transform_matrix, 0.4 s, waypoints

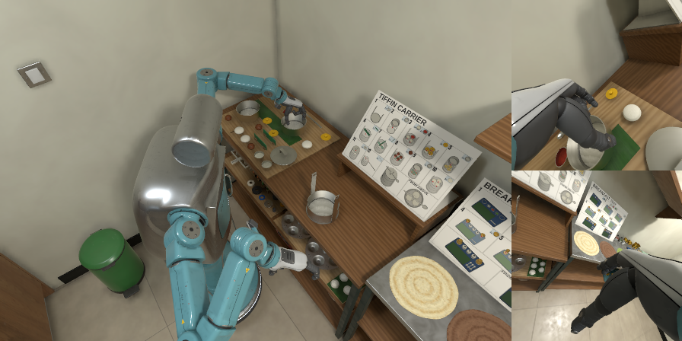R 401 -313 1052, 0 0 -100, 100 0 0, 96, tips 15 -12 123, 21 106 124, 4 106 125. L 433 518 896, 6 -14 -99, -92 -38 0, 43, tips 15 -7 124, 15 -86 125, 6 -44 74. Base. Camera 393 -703 1947, -10 65 -75, 99 5 -9
right matrix: 0.001 1.000 0.002 0.401 1.000 -0.001 0.000 -0.313 0.000 0.002 -1.000 1.052; gripper: 0.096; thumb: 0.015 -0.012 0.123; index: 0.021 0.106 0.124; middle: 0.004 0.106 0.125
left matrix: 0.377 -0.924 0.058 0.433 -0.914 -0.381 -0.139 0.518 0.151 -0.001 -0.989 0.896; gripper: 0.043; thumb: 0.015 -0.007 0.124; index: 0.015 -0.086 0.125; middle: 0.006 -0.044 0.074
base: 0.000 0.000 0.000

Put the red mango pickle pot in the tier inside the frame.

right matrix: 0.002 1.000 0.002 0.401 1.000 -0.002 -0.001 -0.313 -0.001 0.002 -1.000 1.051
left matrix: 0.357 -0.931 0.069 0.400 -0.918 -0.364 -0.160 0.657 0.174 -0.006 -0.985 0.854
